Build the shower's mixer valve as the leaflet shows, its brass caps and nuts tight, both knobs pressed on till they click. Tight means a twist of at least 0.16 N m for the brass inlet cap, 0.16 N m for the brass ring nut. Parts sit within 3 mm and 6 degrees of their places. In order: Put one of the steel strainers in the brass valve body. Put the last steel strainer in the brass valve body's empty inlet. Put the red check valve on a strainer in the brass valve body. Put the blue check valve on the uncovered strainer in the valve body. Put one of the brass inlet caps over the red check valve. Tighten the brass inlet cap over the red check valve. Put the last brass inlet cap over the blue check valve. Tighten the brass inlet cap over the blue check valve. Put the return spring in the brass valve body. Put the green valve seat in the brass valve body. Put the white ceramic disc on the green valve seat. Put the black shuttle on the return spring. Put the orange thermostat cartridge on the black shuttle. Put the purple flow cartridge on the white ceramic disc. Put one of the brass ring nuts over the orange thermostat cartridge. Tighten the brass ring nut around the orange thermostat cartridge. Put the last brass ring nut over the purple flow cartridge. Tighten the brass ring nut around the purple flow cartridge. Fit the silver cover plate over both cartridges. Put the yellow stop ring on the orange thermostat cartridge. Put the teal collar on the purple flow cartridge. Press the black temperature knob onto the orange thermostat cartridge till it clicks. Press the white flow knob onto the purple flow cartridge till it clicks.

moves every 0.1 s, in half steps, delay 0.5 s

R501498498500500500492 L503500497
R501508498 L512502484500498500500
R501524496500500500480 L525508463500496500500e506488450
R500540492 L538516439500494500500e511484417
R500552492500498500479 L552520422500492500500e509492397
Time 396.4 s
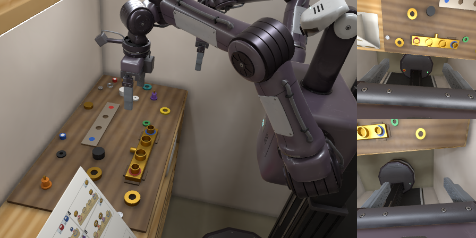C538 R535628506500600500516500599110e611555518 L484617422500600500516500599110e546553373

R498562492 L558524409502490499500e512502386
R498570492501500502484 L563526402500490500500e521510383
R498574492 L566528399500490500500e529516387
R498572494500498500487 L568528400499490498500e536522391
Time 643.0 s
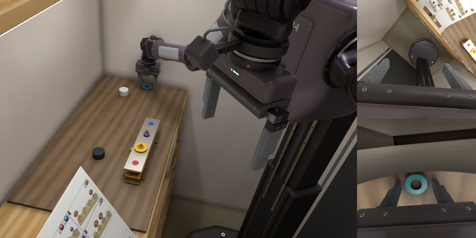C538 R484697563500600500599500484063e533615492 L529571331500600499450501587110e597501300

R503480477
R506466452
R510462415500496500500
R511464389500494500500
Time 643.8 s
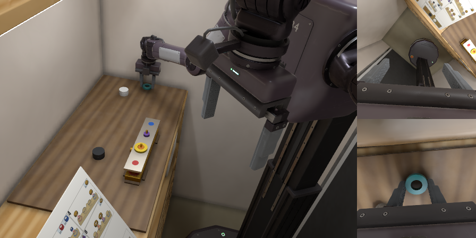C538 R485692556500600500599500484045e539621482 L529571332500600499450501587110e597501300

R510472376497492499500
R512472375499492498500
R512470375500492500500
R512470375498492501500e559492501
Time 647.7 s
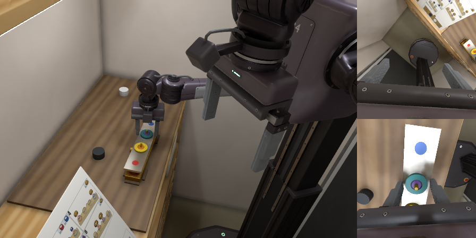C538 R492681457500600500600500503055e580624468 L529571331500600500450500587110e597501300

R456464484500498500500
R429490472500494500500
R408516463498492501500
R401528462498490501500
R403532461500490500500
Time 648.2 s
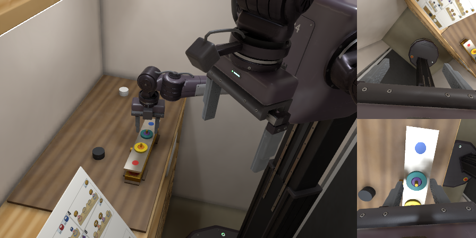C538 R491675457500600501600500503055e577624472 L529571331500600500450500587110e597501300

R408538463500492500500
R417542468499492503500
R442542477
R468540486
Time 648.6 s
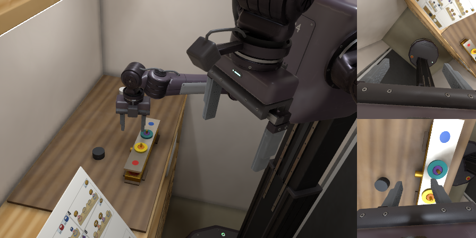C538 R477674452500600500600500507058e564627469 L529571331500600499450500587110e597501300

R489524494500498500500
R500508500
R503500501
hold
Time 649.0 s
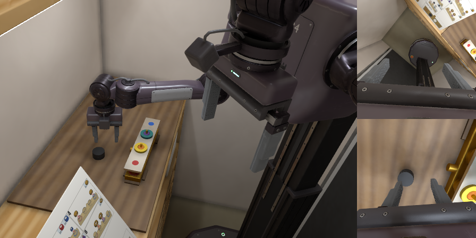C538 R456682444500600500599500513058e544625459 L529571331500600499450500587110e598501300

hold
hold
R502508504
R502518504
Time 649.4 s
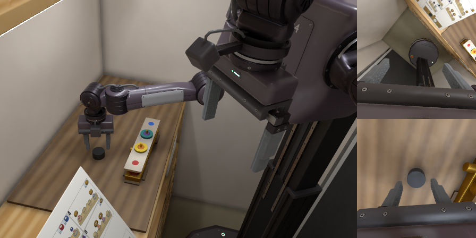C538 R451688441500600500599500515058e539624455 L529571331500600499450500587110e598501300

R502522504
R501522502
R501522502
R501518502
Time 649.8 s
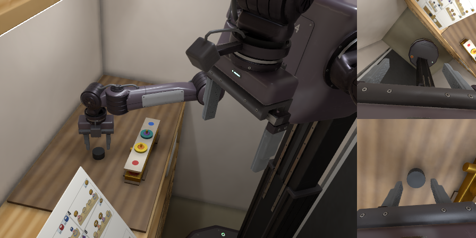C538 R451688441500600500599500515058e539624455 L529571331500600500450500587110e598501300

R501512502
R501506502501500502472
R501502502
hold
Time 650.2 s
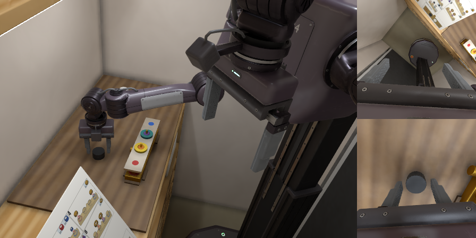C538 R451693442500600500599500515058e539624454 L529571331500600499450500587110e598501300

hold
hold
hold
R503494501
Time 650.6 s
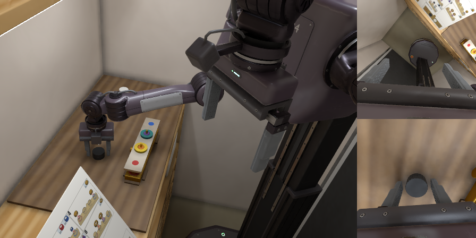C538 R451696442500600501599500515058e539624453 L529571331500600499450500587110e598501300

R503472501
R508450503
R535438500500498500500
R568438497499494498500
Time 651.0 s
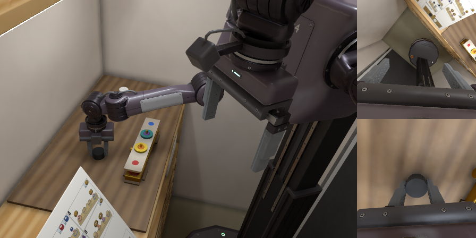C538 R451696442500600501599500515041e539624453 L529571331500600500450500587110e598501300

R595436494499490498500
R610436492500490500500
R613442491500490500500
R608452493499490498500
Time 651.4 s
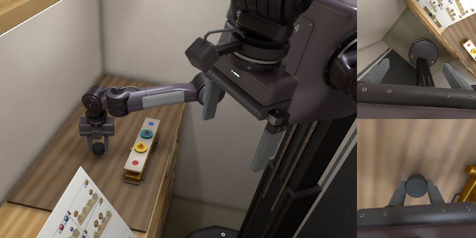C538 R452688442499600501599501515041e540624455 L529571331500600500450500587110e598501300

R583480495499492498500e559492531
R553506497499496498500
R525510498
hold
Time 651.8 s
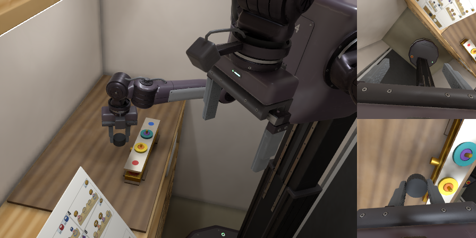C538 R476673440499600500597501523041e561627469 L529571331500600500450500587110e598501300

hold
hold
R503504503
R503510503
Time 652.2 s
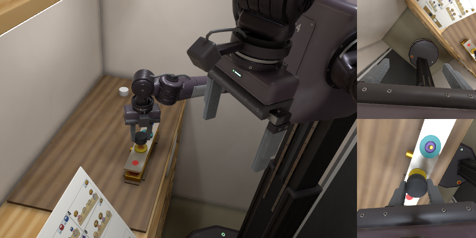C538 R489671439499600500596501527041e570625474 L529571331500600500450500587110e597501300

R501514502
R500512500
R501508502
R501506502
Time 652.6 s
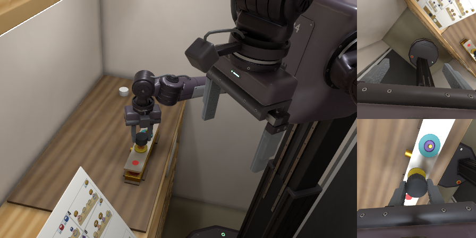C538 R489672439500600500596500526041e570625474 L529571331500600500450500587110e597501300

hold
hold
hold
hold
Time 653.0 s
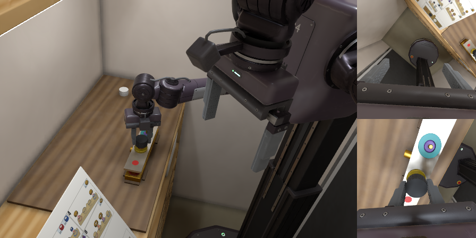C538 R489674439500600500596500526041e571625473 L529571331500600500450500587110e597501300

R503506501
R501514502
R501514502
R503512501
R503512501
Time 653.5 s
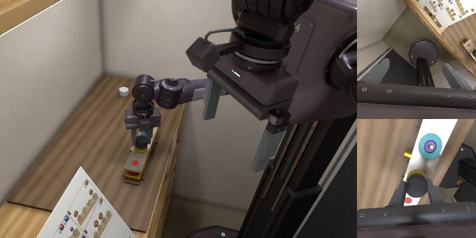C538 R489675439500600500596500526041e571625472 L529571331500600499450500587110e597501300

R503516501
R503520501
R501520502
R501520502
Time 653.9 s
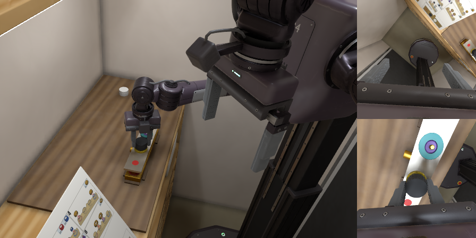C538 R489677439500600500596500526041e572626471 L529571331500600500450500587110e597501300

hold
hold
R503512501
R503502501
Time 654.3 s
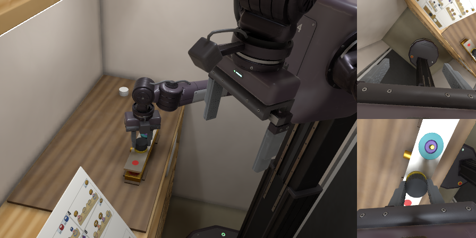C538 R489678439499600500596501526041e572626471 L530571331500600500450500587110e597501300

R503498501
R503494501
hold
hold
hold
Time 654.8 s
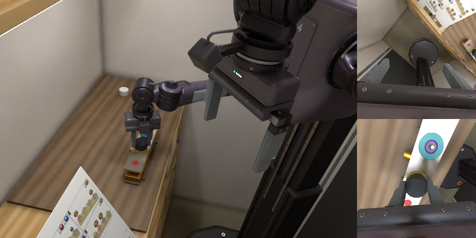C538 R489678439500600500596500526041e571626471 L529571331500600500450500587110e597501300

hold
R503498501
hold
hold
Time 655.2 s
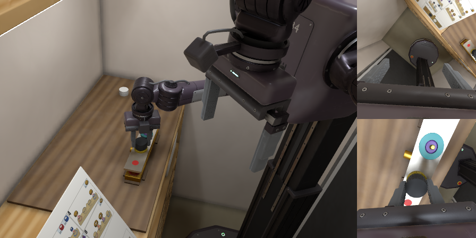C538 R489677439500600500596500526041e572626472 L529571331500600499450500587110e597501300

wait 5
R503498501500500500510
R503498501500500500509
hold
hold
R501500502
R500484504
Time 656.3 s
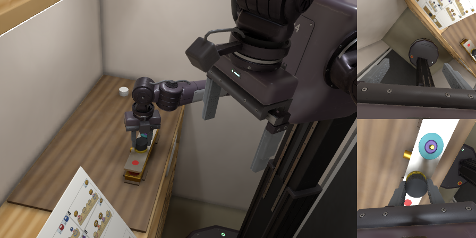C538 R489677439499600500596501526041e572625472 L529571331500600500450500587110e597501300

R498458512500504500508
R491452539500508500500
R481464573499514498500
R474488598499520498500
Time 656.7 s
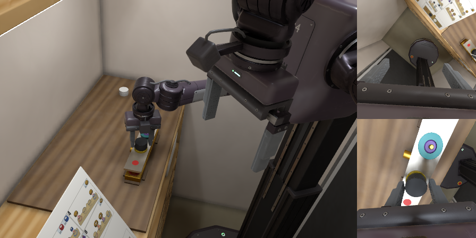C538 R489677439499600500596501526050e572625472 L529571331500600500450500587110e597501300

R471508610500524500500
R469518616500528500500
R470520617500530500500
R470522617503532501500
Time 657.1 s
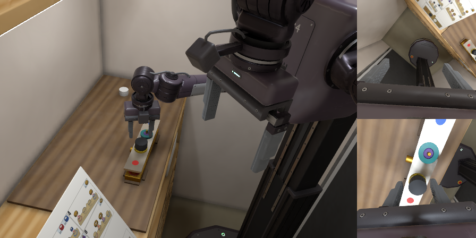C538 R487669445499600500597501522058e571625474 L529571331500600500450500587110e597501300

R468522618503534501500
R468520618500534500500
R467520616500534500500
R467520616503534501500
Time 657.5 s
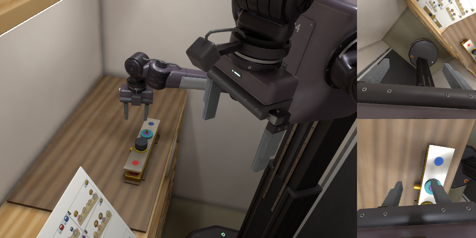C538 R480671469500600499600500503058e569626470 L529571331500600499450500587110e597501300

R468520618503532501500
R468520618503530501500
R468520618503530501500
R470520617503526501500
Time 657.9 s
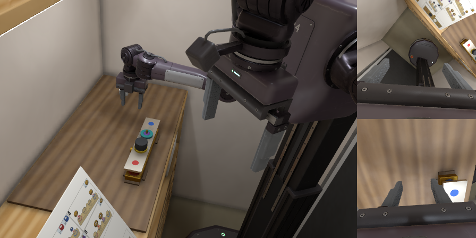C538 R472677498500600499597499474058e555627468 L529571331500600499450500587110e597501300

R470520613503522501500
R476520595503518501500
R482520569503512501500
R491514539
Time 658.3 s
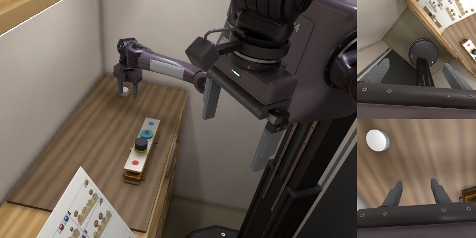C538 R465682523500600499588499452058e538623474 L529571331500600499450500587110e597501300

hold
hold
hold
R502498499
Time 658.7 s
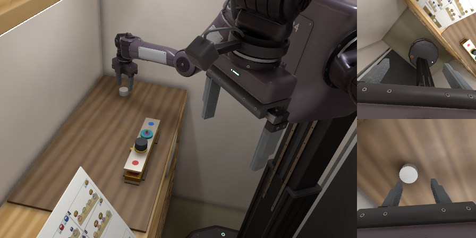C538 R460686542500600499581499441058e526615482 L529571331500600499450500587110e598501300

hold
R501502502
R502512499
R501520497
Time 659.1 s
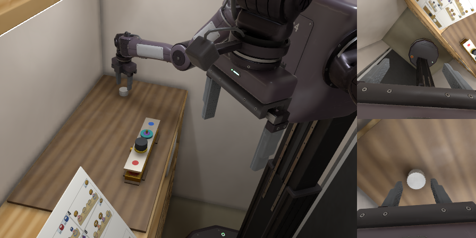C538 R459688545500600500580500440058e522612486 L529571331500600499450500587110e598501300

R501526497
R504526498
R504520498
R502510499500502500472
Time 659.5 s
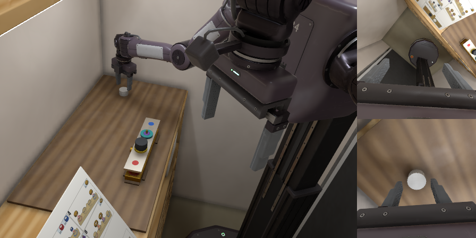C538 R459689546500600500580500440058e522612486 L529571331500600499450501587110e598501300

R502502499
hold
R504498498
hold
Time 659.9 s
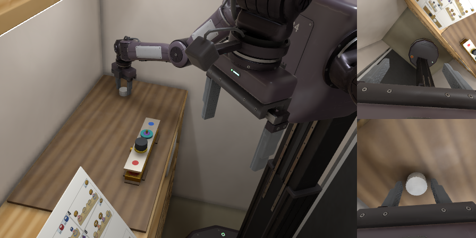C538 R459695545500600500580500440058e520610487 L529571331500600499450501587110e598501300

hold
R504494494500498500500
R509482481500496500500
R518468460500494500500
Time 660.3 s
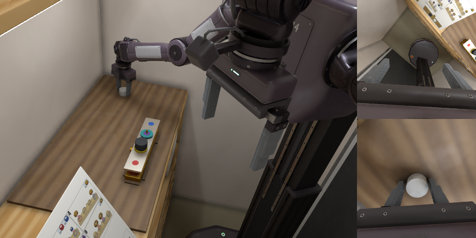C538 R458696545500600500580500440043e519609488 L529571331500600499450501587110e598501300

R528460429500488500500
R538460405500482500500
R542462395500480500500
R542466395500478500500
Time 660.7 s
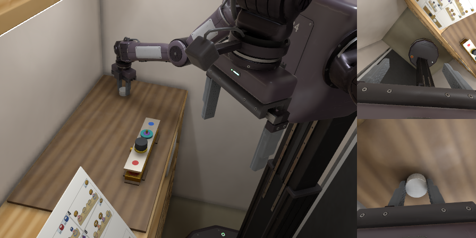C538 R459694544500600500581500441041e521611485 L529571332500600499450501587110e598501300

R542468395499474498500
R542470395497472499500
R541470393497472499500
R539468394500472500500e578506489
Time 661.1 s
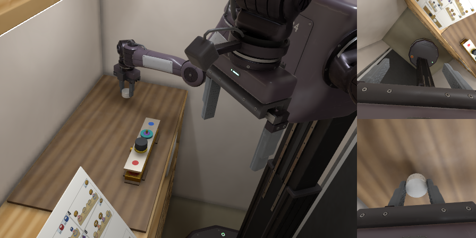C538 R466686526500600501587501451041e537623473 L529571331500600499450501587110e598501300

R542468395500472500500
R542468395497474499500
R540468396497476499500
R541470398500476500500
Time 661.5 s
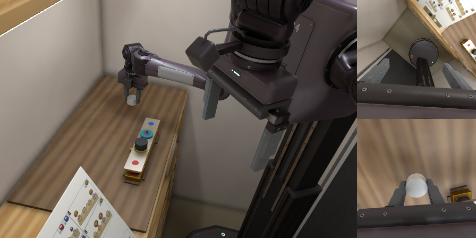C538 R474680505500600500594501467041e551626468 L529571331500600499450501587110e597501300

R540476400500480500500
R539486407499484498500
R527504432499488498500
R515518459498492501500
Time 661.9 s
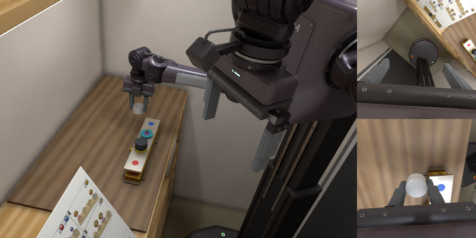C538 R483673482500600500599500486041e568627467 L529571331500600499450500587110e597501300

R508514483
hold
hold
R501500502
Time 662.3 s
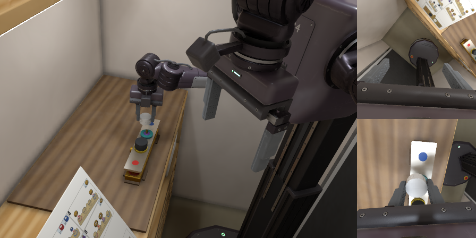C538 R491669461500600501600500500041e577624474 L529571331500600499450500587110e597501300

R501506502
R503512501
R503512501
R501512502
R501510502
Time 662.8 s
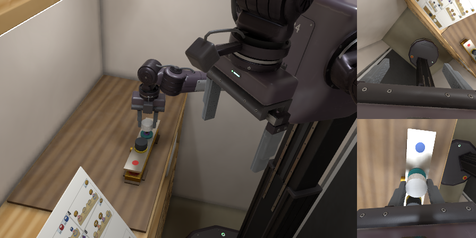C538 R492671458500600500600500502041e579624473 L529571331500600499450500587110e597501300

R501506502
hold
hold
hold
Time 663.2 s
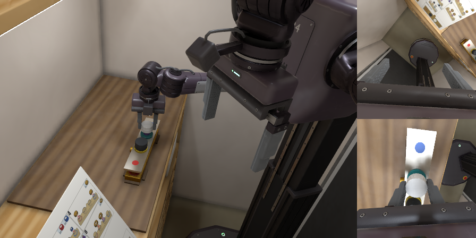C538 R492674457500600500600500502041e579624472 L529571331500600499450500587110e597501300

R503506501
R503514501
R503516501
R501512502
R503516501
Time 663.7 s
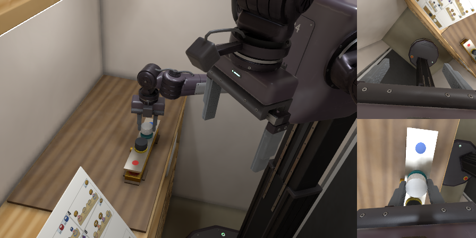C538 R492675458500600500600500502041e579624471 L529571331500600499450500587110e597501300

R503518501
R503522501
R501522502
R501524502
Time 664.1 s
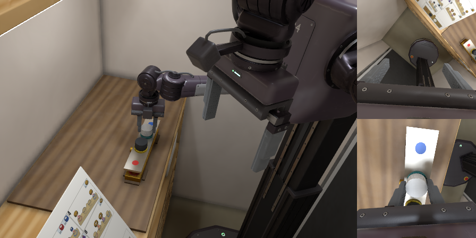C538 R492677458499600500600501502041e579624470 L529571331500600500450500587110e597501300

hold
hold
hold
R503514501
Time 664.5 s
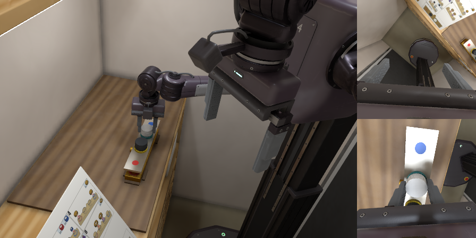C538 R492677458499600500600501502041e579624470 L530571331500600500450500587110e597501300

R503504501
R503498501
R503496501
R503494501500500500500
hold
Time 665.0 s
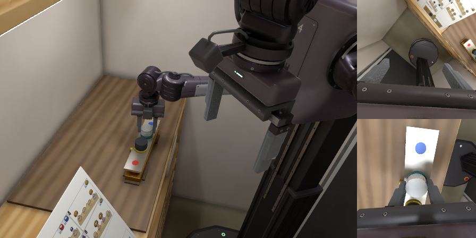C538 R492677458499600500600501502041e579624470 L530571331500600500450500587110e597501300

hold
hold
R503498501
hold
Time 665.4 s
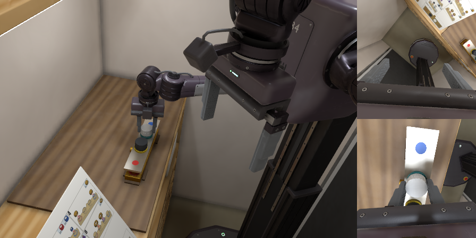C538 R492677458500600500600500503041e579624470 L529571331500600499450501587110e597501300

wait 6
R503498501500500500510
R503498501500500500509
hold
hold
R501500502
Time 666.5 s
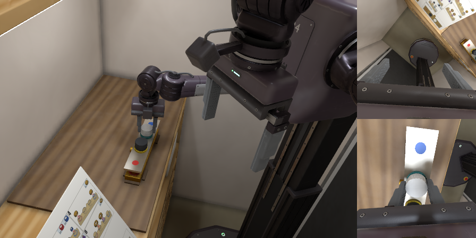C538 R492677458500600500600500503041e579624470 L529571331500600499450500587110e597501300

R501484502
R501460502
R506448524
R512450558
R516458589
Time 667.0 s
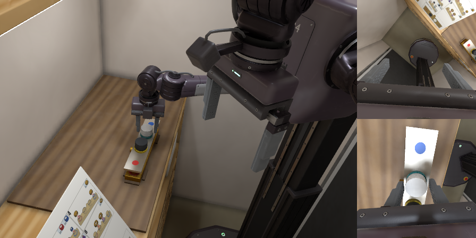C538 R492677457500600500600500503050e579624470 L529571331500600500450500587110e597501300

R521466606
R519480596
R514496568
R506504539
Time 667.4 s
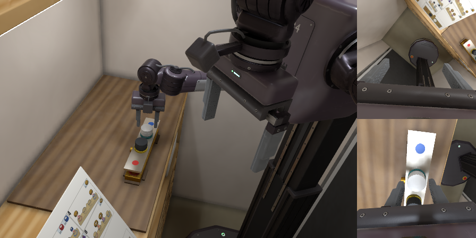C538 R492670459500600500600500503050e579624474 L529571331500600500450500587110e597501300

R503502516
R502500504
hold
hold
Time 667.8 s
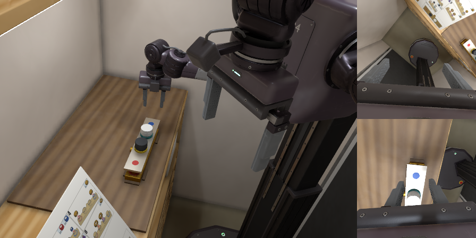C538 R496663480500600500600500502050e582623471 L529571331500600499450500587110e597501300

hold
hold
hold
hold
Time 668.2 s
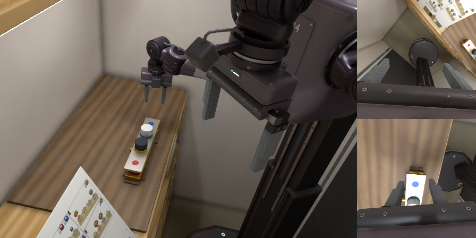C538 R496663485500600500600500502050e582623470 L529571331500600500450500587110e597501300

hold
hold
hold
hold
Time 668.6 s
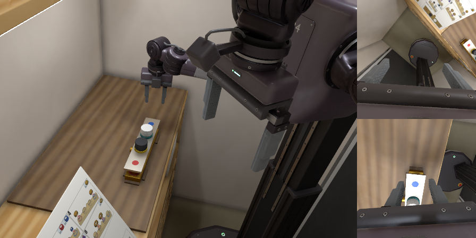C538 R497663485500600500600500503050e582623470 L529571331500600499450500587110e597501300

hold
hold
hold
hold
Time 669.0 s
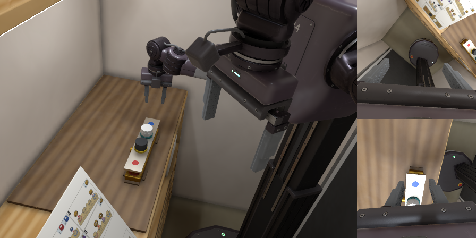C538 R497663485500600500600500503050e582623470 L529571331500600499450500587110e597501300

hold
hold
hold
hold
